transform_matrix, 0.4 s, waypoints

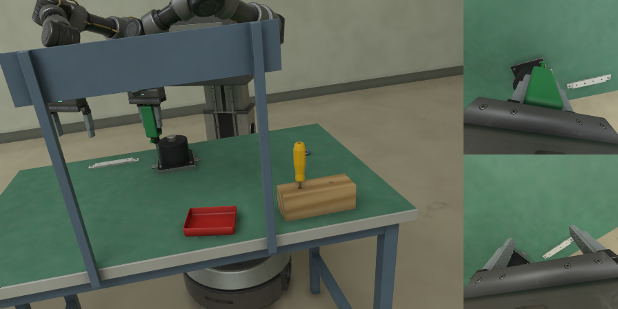R 593 -237 202, 0 0 -100, 0 -100 0, 110. L 442 -57 178, 1 0 -100, 0 -100 0, 42. Base. Camera 1483 614 575, -85 -33 -41, -32 94 -10
right matrix: 1.000 -0.002 0.003 0.593 -0.002 -1.000 -0.001 -0.237 0.003 0.001 -1.000 0.202; gripper: 0.110
left matrix: 1.000 0.000 0.005 0.442 0.000 -1.000 0.001 -0.057 0.005 -0.001 -1.000 0.178; gripper: 0.042
base: 0.000 0.000 0.000

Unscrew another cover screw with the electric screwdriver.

right matrix: 1.000 -0.002 0.002 0.594 -0.002 -1.000 -0.001 -0.238 0.002 0.001 -1.000 0.201
left matrix: 1.000 0.013 0.002 0.442 0.013 -1.000 -0.004 -0.057 0.002 0.004 -1.000 0.170; gripper: 0.030
base: 0.000 0.000 -0.001
